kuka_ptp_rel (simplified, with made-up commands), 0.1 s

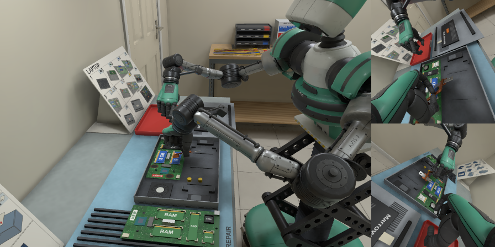R joints 65 35 -38 90 81 -85 -40, 565 -122 877, 1 1 -100, 23 97 1, 23, tips 16 20 106, 17 74 108, 6 43 74, -10 40 66, -22 39 60. L joints 69 37 -49 92 83 -80 -35, 550 91 863, 0 3 -100, -21 98 3, 0, tips 18 -37 106, 19 -54 109, 7 -45 63, -10 -43 56, -22 -42 51. Torso joints 176. Base. Camera 606 769 1330, -9 -88 -47, -99 11 -2

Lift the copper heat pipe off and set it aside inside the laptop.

R: GRIP(23.3)
L: PTP_REL {A1 -1.01, A2 0.89, A3 -1.49, A4 3.54, A5 -1.34, A6 1.83, A7 2.61}
L: GRIP(0.2)
